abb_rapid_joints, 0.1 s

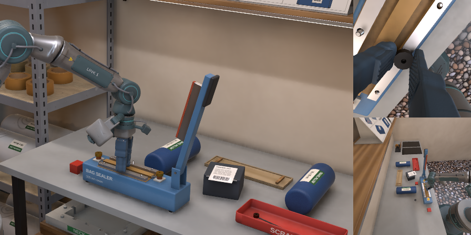R joints 48 25 98 -6 61 -139, 369 -404 95, -12 -1 -99, -99 -7 12, 22. Torso joints 19. Base. Camera -1102 -1032 854, 90 28 -34, 31 -95 4
MoveAbsJ [47.5,25.1,98.1,-6.2,61.2,-138.6], vmax, fine, tool0;
g_MoveTo 22.1;
Set_torso [19.0];
Set_base [0.0,0.0,0.0];

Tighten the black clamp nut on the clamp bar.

MoveAbsJ [48.5,25.9,96.8,-2.8,63.8,-110.6], vmax, fine, tool0;
g_MoveTo 0.0;
Set_base [-0.1,0.0,0.0];
